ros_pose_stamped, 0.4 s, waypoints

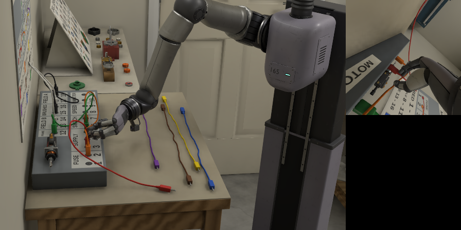R 610 -300 970, 76 -61 -22, 63 78 2, 20, tips 12 23 104, 17 55 105, 5 56 105, -8 34 55. Base. Camera 1588 753 1700, -71 -56 -42, -64 77 5
pose: {position: {x: 0.6098, y: -0.3002, z: 0.9699}, orientation: {x: 0.264, y: 0.735, z: -0.200, w: 0.591}}
gripper: {position: 0.0198}
thumb: {thumb_x: 0.0121, thumb_y: 0.0230, thumb_z: 0.1043}
index: {index_x: 0.0174, index_y: 0.0547, index_z: 0.1048}
middle: {middle_x: 0.0053, middle_y: 0.0561, middle_z: 0.1051}
ring: {ring_x: -0.0081, ring_y: 0.0337, ring_z: 0.0550}
base: {forward: 0.0000, left: 0.0000, turn_left: 0.000}

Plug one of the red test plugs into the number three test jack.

pose: {position: {x: 0.6096, y: -0.3021, z: 0.9817}, orientation: {x: 0.263, y: 0.741, z: -0.204, w: 0.583}}
gripper: {position: 0.0204}
thumb: {thumb_x: 0.0123, thumb_y: 0.0231, thumb_z: 0.1043}
index: {index_x: 0.0225, index_y: 0.0566, index_z: 0.1063}
middle: {middle_x: 0.0058, middle_y: 0.0556, middle_z: 0.1050}
ring: {ring_x: -0.0081, ring_y: 0.0337, ring_z: 0.0548}
